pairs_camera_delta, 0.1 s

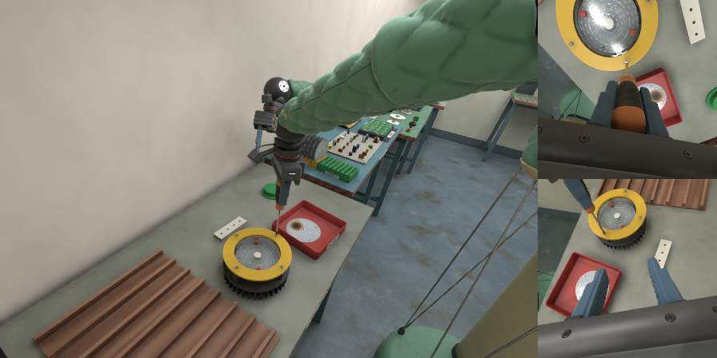R -6 -91 880, -16 96 -22, -99 -15 6, 50. L 32 47 742, -9 84 53, -20 -54 82, 27. Base. Camera 658, 9 -84 -53

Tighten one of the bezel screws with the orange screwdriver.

R: position x=+0 y=+0 z=+0 | L: position x=-1 y=+5 z=+4 rotation rx=+0.1 ry=+1.5 rz=+1.4 grip=-26 | base forward=+0 left=+0 turn_left=+0.0
